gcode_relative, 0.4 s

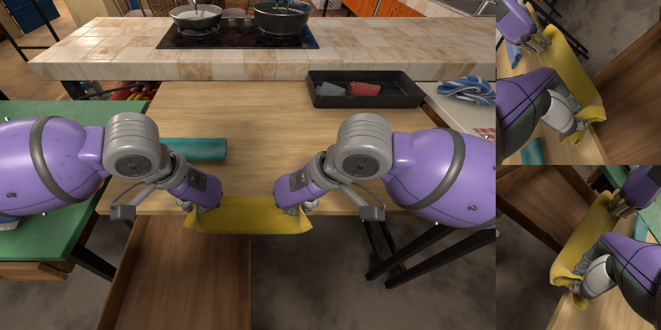R 405 -111 888, 19 -29 -94, 6 96 -29, 5, tips 15 35 125, 21 55 126, 3 54 126, -12 48 122. L 406 110 888, 19 29 -94, -5 96 29, 5, tips 15 -32 125, 17 -53 126, 5 -53 127, -12 -48 122. Base. Head 0 49. Camera 166 -1 1306, 66 0 -75, 0 -100 0

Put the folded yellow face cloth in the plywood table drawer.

T1 G91 G1 X0.0 Y0.0 Z0.0 A0.0 B0.0 C0.0 S0.0
T2 G91 G1 X0.0 Y0.0 Z0.0 A0.0 B0.0 C0.0 S0.0
M100 (base) -6.2 64.1 0.0
